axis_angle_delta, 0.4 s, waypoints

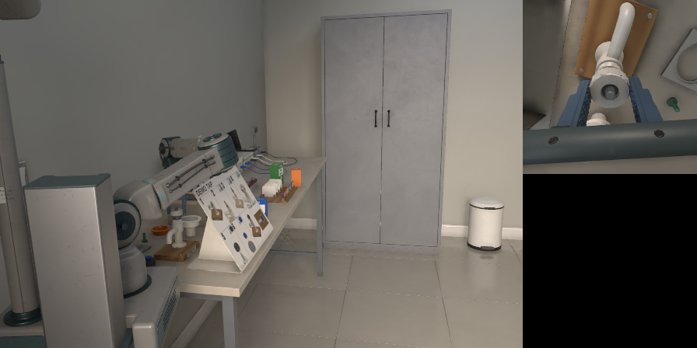R 642 -48 152, -1 0 -100, -14 99 1, 41. Base. Camera -1038 -361 654, 97 1 -22, 0 -100 -4

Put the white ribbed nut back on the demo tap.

position: -0.1 0.0 -1.1; gripper: 3.0
